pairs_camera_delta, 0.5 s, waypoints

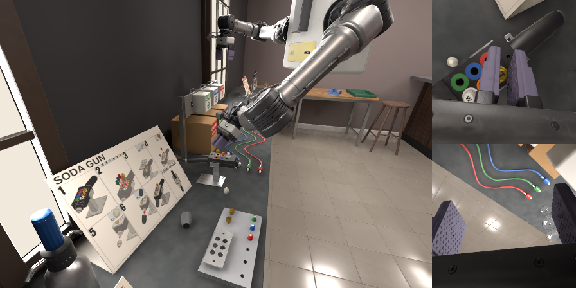R 48 -490 1139, -5 92 39, -57 -35 75, 94. L 6 3 852, -63 78 -2, -50 -38 78, 12. Base. Camera 549, 1 -91 -42

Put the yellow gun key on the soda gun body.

R: position x=+0 y=+0 z=+0 | L: position x=+0 y=+6 z=+3 rotation rx=+0.1 ry=+0.1 rz=+0.0 grip=-4 | base forward=+0 left=+0 turn_left=+0.0
